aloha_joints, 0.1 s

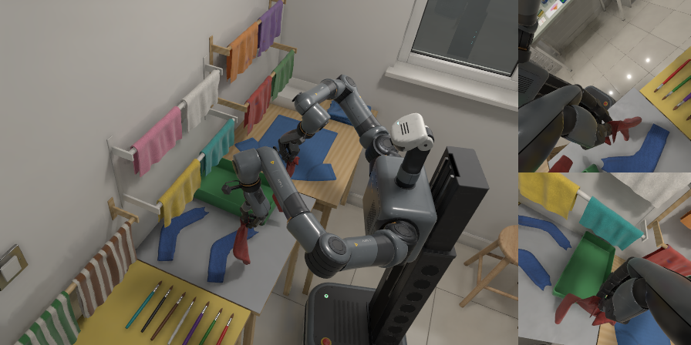R joints 98 78 -60 117 -87 107 -89, 422 -140 322, -16 9 -98, 83 -52 -18, 0, tips 16 44 121, 24 56 125, 6 56 124, -13 51 121. L joints 102 61 -74 98 122 -110 -140, 540 149 294, 35 -14 -93, 86 -35 38, 0, tips 19 -47 120, 25 -62 126, 6 -55 124, -13 -51 121. Torso joints 547. Base. Camera 465 1039 1346, 4 -73 -68, -99 -12 7
[1.789, 1.070, -1.286, 1.707, 2.124, -1.922, -2.436, 0.00, 0.019, -0.047, 0.120, 0.025, -0.062, 0.126, 0.006, -0.055, 0.124, -0.013, -0.051, 0.121, 1.703, 1.362, -1.041, 2.046, -1.520, 1.874, -1.555, 0.00, 0.016, 0.044, 0.121, 0.024, 0.056, 0.125, 0.006, 0.056, 0.124, -0.013, 0.051, 0.121, 0.547, 0.000, 0.000, 0.000]

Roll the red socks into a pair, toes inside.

[1.789, 1.070, -1.287, 1.708, 2.124, -1.922, -2.436, 0.00, 0.021, -0.069, 0.108, 0.023, -0.040, 0.117, 0.006, -0.048, 0.120, -0.013, -0.051, 0.121, 1.703, 1.362, -1.040, 2.046, -1.520, 1.874, -1.554, 0.00, 0.021, 0.069, 0.108, 0.022, 0.038, 0.116, 0.006, 0.047, 0.120, -0.013, 0.050, 0.121, 0.547, 0.000, 0.000, 0.000]
